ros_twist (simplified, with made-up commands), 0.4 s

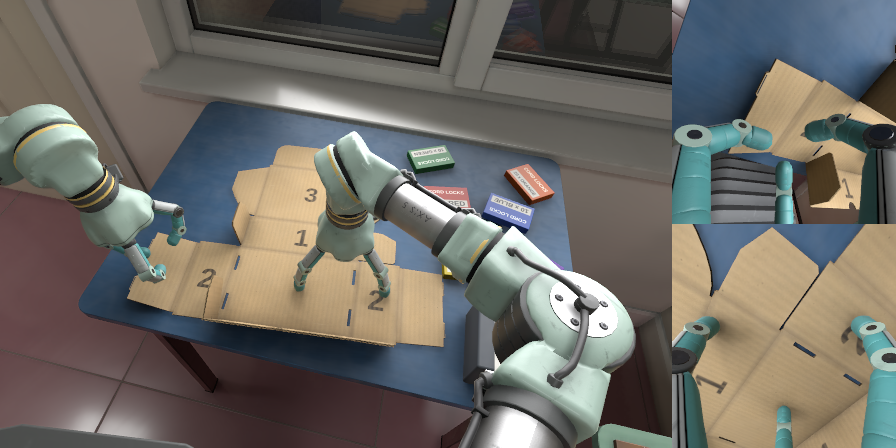R 543 -205 15, 1 0 -100, -100 -4 -1, 142, tips 0 -78 146, 70 41 146, -69 40 146. L 503 86 53, -1 -23 -97, 85 -51 11, 39, tips 0 31 133, 18 -11 128, -27 -16 133. Base. Camera 194 -214 620, 58 4 -81, 10 -99 2

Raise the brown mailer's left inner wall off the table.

right_twist: {linear: {x: 0.000, y: 0.000, z: 0.000}, angular: {x: 0.00, y: 0.00, z: 0.00}}
right_gripper: {position: 0.140}
right_thumb: {thumb_x: 0.000, thumb_y: 0.000, thumb_z: 0.000}
right_index: {index_x: 0.000, index_y: 0.000, index_z: 0.000}
right_middle: {middle_x: 0.000, middle_y: 0.000, middle_z: 0.000}
left_twist: {linear: {x: 0.000, y: 0.014, z: 0.000}, angular: {x: 0.00, y: 0.00, z: 0.00}}
left_gripper: {position: 0.045}
left_thumb: {thumb_x: 0.000, thumb_y: 0.000, thumb_z: 0.000}
left_index: {index_x: 0.034, index_y: -0.020, index_z: 0.018}
left_middle: {middle_x: 0.000, middle_y: 0.000, middle_z: 0.000}
cmd_vel: {linear: {x: 0.000, y: 0.000}, angular: {z: 0.000}}
